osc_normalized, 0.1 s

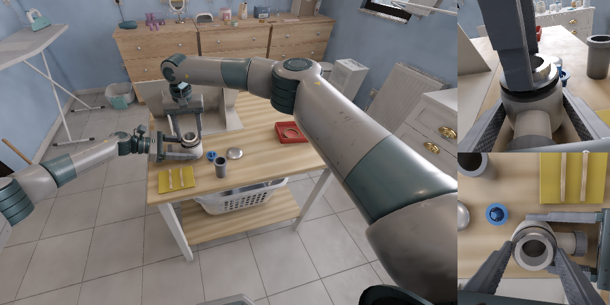R 717 31 98, 0 0 -100, 9 100 0, 68. L 716 31 29, 6 -94 -33, -100 -7 0, 83. Camera 136 -13 592, 68 -13 -72, -18 -98 0

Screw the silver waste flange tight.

[0.000, 0.000, 0.000, 0.000, 0.000, 0.000, -0.06, 0.000, 0.000, 0.000, 0.000, 0.000, 0.000, -0.15]
